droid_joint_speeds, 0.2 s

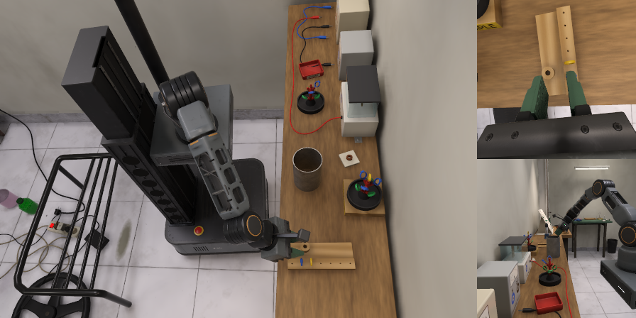R joints 67 38 85 46 51 85, 378 -480 100, 61 0 -79, -1 -100 0, 29. Torso joints 462. Base. Camera 376 -771 1028, -14 52 -84, 99 1 -15

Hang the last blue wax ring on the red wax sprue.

[0.05, 0.35, -0.28, 0.05, -0.05, -0.01, 0.69, 0.000, 0.000, 0.000, 0.00]
